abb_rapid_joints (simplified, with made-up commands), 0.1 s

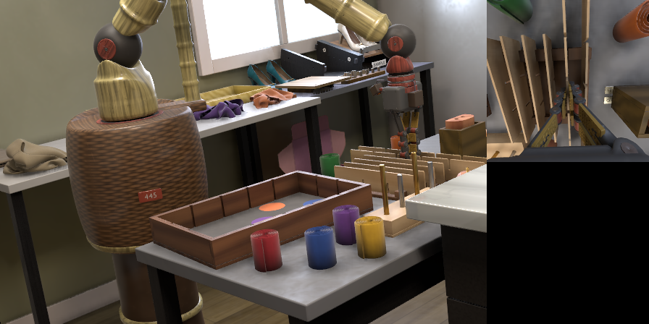R joints -54 44 35 50 0 51 29, 471 596 50, 0 0 -100, -41 91 -1, 3. Torso joints 283. Camera 2051 -202 498, -95 24 -23, 27 95 -14
MoveAbsJ [-53.6,44.2,34.5,49.6,-0.4,51.3,29.4], v10, fine, tool0;
g_MoveTo 2.8;
Set_torso [283.0];

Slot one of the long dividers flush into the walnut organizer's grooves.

MoveAbsJ [-53.6,43.9,34.3,49.7,-0.5,51.8,29.2], v20, fine, tool0;
g_MoveTo 0.0;
